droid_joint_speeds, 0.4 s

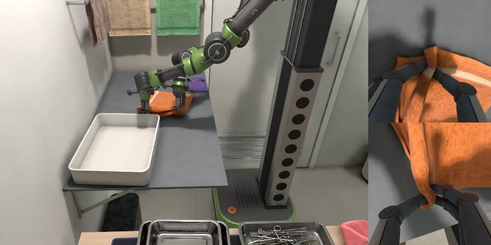R joints -35 10 79 24 -63 134, 455 86 57, -2 -9 -100, -26 -96 9, 1, tips 0 -7 140, 12 10 144, -12 11 145. L joints -7 32 36 56 -68 75, 626 44 26, 7 -20 -98, 2 -98 20, 28, tips 0 9 146, 12 -10 147, -12 -62 141. Torso joints 845. Base. Camera 465 1296 781, -2 -83 -56, -100 3 -1

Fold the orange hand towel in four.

[0.00, 0.00, 0.00, 0.00, 0.00, 0.00, 1.00, 0.000, 0.000, 0.000, 0.000, 0.000, 0.000, 0.000, 0.000, 0.000, 0.00, -0.01, 0.02, 0.00, 0.00, 0.02, 0.91, 0.000, -0.016, -0.004, 0.000, 0.009, -0.004, 0.000, 0.004, 0.001, 0.000, 0.000, 0.000, 0.000]
